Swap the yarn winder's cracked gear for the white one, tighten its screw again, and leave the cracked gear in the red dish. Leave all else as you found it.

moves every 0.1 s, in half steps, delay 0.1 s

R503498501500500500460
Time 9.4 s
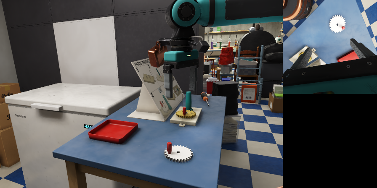C515 R530539401500600500425500434110

R514498522500504500460
R531498559500512500460
R550502601500520500465
R563508632500526500500
R571518648500528500500
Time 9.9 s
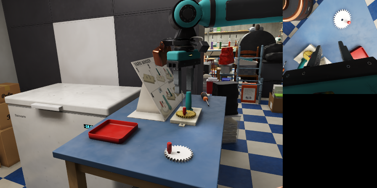C515 R536540414500600500420500440047

R574522655501530502500
R575526657503530501500
R575528657503530501500
R577528656502530499500
R575530657502530499500
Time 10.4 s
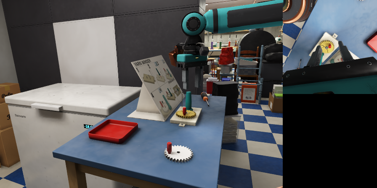C515 R549545443500600499410499457047

R576530659502530499500
R576532659502530499500
R578532658502530499500
R575534657504530498500
R575534657504530498500
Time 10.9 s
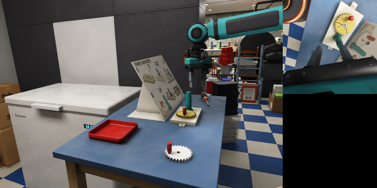C515 R565553478500600499402499479047

R575536657504530498500
R575536657502530499500
R575538657502530499500
R575540657502530499500
R574540655504530498500
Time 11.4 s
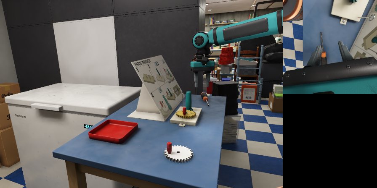C515 R580560510500600499400500500047

R570544646504528498500
R563544632502526499500
R547538600502518499500
R529522559
hold
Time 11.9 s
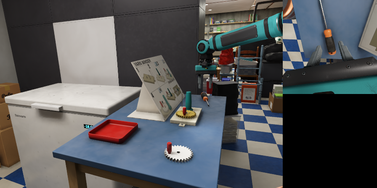C515 R590568533500600499401500516047

hold
hold
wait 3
R499496498
hold
R501496497
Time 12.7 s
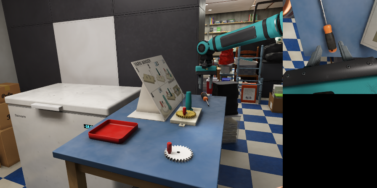C515 R591569535500600500401500516047

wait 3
R501500502502500504500
R502512519503500516500
R503526536506498528500
R505550541506498532500
R505564535506498528500
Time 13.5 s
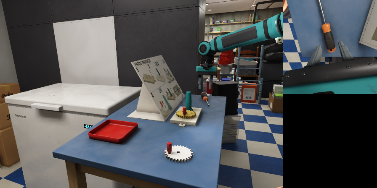C515 R591572538491600501402491516047

R505566520
R501556508
R501536502
hold
hold
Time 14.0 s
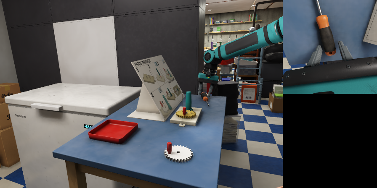C515 R592583542481598503403481515047

hold
hold
R501498497500500500460
R501498497500500500460
R501498497500500500460
R502498499500500500490
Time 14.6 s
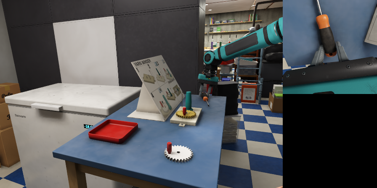C515 R592583542481598503403481515031

R501478497508500499490
R500444496521500493490
R499406483542502486500
R497378464562504477500
R492368444577504472500
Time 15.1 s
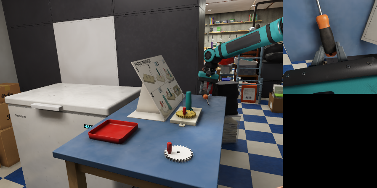C515 R592575541486598517402484513031

R489368426584506471500
R486380414584508471500
R484390406581510475500
R485402404582510477500
R486410401588508480500
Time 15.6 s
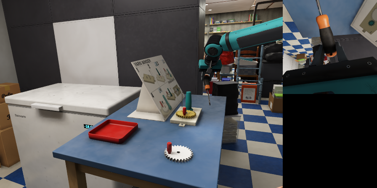C515 R590551525507574567401498513031

R485422404595504482500
R487448418602502483500
R489472437599500486500
R491490460572498490500
R495496478540498495500
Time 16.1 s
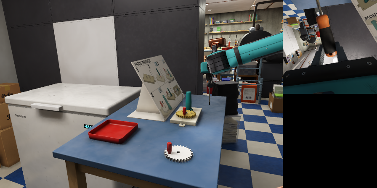C515 R587539509515515598401500516031

hold
hold
hold
hold
hold
R504498500
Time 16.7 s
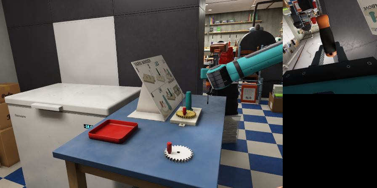C515 R586539507515504599401500515031

hold
R504498500
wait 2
R501508493504500500507
R500516485506500499500
R498520477490500502500
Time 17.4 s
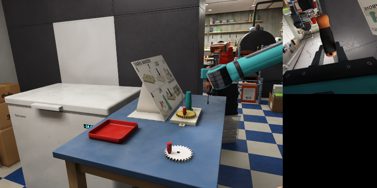C515 R587540507515503599401500515031

R498518470467500504500
R497522464442500508500
R495526460426500511500
R496528467409500512500
R497524475397500515500
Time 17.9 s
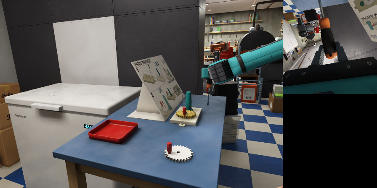C515 R586543501515525596401499515032

R500522485389500517500
R500516489387498518500
R499512492394498517500
R497510493404498515507
R498506495424498512500
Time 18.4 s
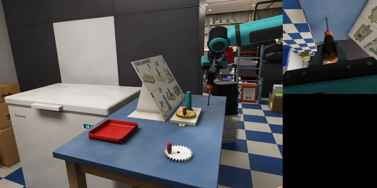C515 R586547498507588548401500515032

R498502495445500509500
R495476485467502508500
R488446468483504506500
R466428434489512505500
R442428401491520504500
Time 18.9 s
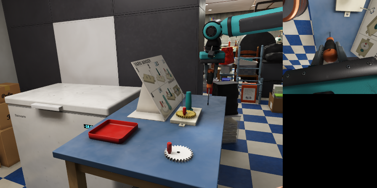C515 R584543495502598518401499516032

R415440380487530506500
R400448374484536507507
R388456377481540506500
R380462385481540506500
R378470408483536506500
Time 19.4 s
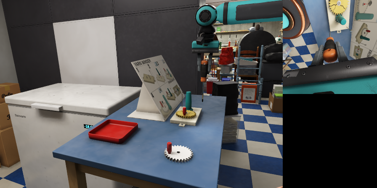C515 R566532472501600508408498538032

R384476436485530505500
R416484463490520502500
hold
hold
R499496498
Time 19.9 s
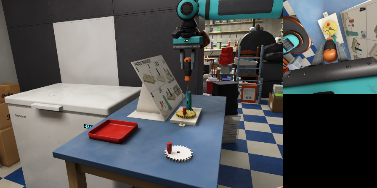C515 R547529461501600501415500553032

hold
hold
R498522496500500500490
R495546494502500499500
R495560494
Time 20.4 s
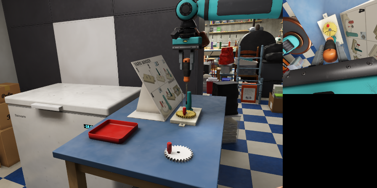C515 R547530461500600500415500553031

R498554495502492499500
R501532497503456501500
R505514498501414502500
R505502498501382502500
R506500499501370502500
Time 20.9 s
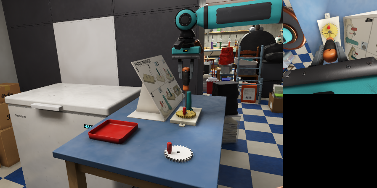C515 R546539460500600502404500527031

R504500500501364502500
R505500502501362502500
R505500502501362502500
R505500502501362502500
R505500502501364502500
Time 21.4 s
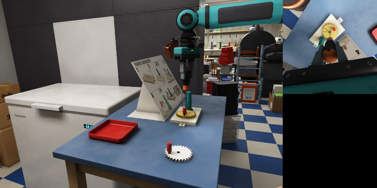C515 R547539460499600501422500437031

R503500503501364502500
R502500504501364502500
R502500504501362502500
R500500504499362503500
R500500504499362503500
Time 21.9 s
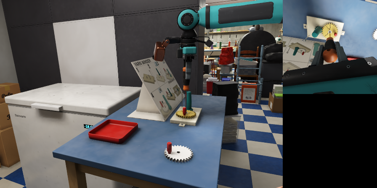C515 R547538461498600500508500400031

R500500504498364501500
R499500503499364503500
R499500503499364503500
R498500501499362503500
R498500501500362500500
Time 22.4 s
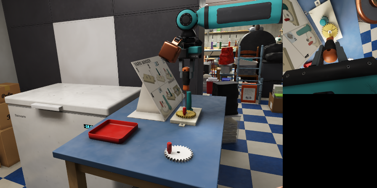C515 R547538461499600499587500450031

R497500499500362500500
R497500499500364500500
R497500499498364501500
R497500499498364501500
R499500498500370500500
